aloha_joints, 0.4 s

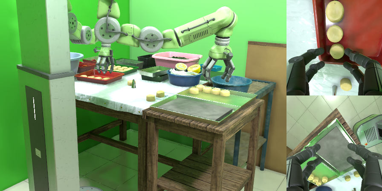R joints 40 -7 72 47 127 149 -70, 440 -450 195, 6 12 -99, -88 47 0, 62, tips 18 -39 147, 18 39 146, -18 39 146, -18 -39 146. L joints 26 9 44 44 133 128 -56, 496 406 77, -10 -3 -99, 96 27 -10, 46, tips 18 31 146, 18 -31 146, -18 -31 146, -18 31 146. Torso joints 743. Base. Camera -756 -1250 530, 66 69 -28, 72 -69 1
[0.460, 0.154, 0.766, 0.765, 2.329, 2.235, -0.982, 0.36, 0.018, 0.031, 0.146, 0.018, -0.031, 0.146, -0.018, -0.031, 0.146, -0.018, 0.031, 0.146, 0.692, -0.124, 1.265, 0.813, 2.221, 2.603, -1.216, 0.49, 0.018, -0.039, 0.147, 0.018, 0.039, 0.146, -0.018, 0.039, 0.146, -0.018, -0.039, 0.146, 0.743, 0.000, 0.000, 0.000]

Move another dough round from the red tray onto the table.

[0.459, 0.133, 0.740, 0.809, 2.373, 2.173, -0.941, 0.37, 0.018, 0.031, 0.146, 0.018, -0.031, 0.146, -0.018, -0.031, 0.146, -0.018, 0.031, 0.146, 0.692, -0.124, 1.265, 0.813, 2.221, 2.604, -1.217, 0.49, 0.018, -0.039, 0.147, 0.018, 0.039, 0.146, -0.018, 0.039, 0.146, -0.018, -0.039, 0.146, 0.743, 0.000, 0.000, 0.000]
